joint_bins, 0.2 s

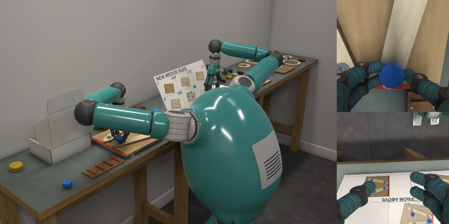R joints 137 119 -99 127 111 -99 -54, 316 -398 168, 0 0 -100, 0 100 0, 49, tips 0 -34 146, 12 32 147, -12 32 147. L joints 104 66 -76 113 -82 86 -115, 447 161 59, -1 0 -100, -100 9 1, 26, tips 0 22 145, 12 -21 146, -12 -22 145. Torso joints 435. Base. Camera -727 1209 865, 59 -70 -40, -76 -64 0

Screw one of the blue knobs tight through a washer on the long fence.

128 128 128 128 128 128 128 99 128 128 128 128 128 128 128 128 128 127 128 129 128 127 128 112 23 128 128 128 128 128 128 128 128 128 128 128 128 128
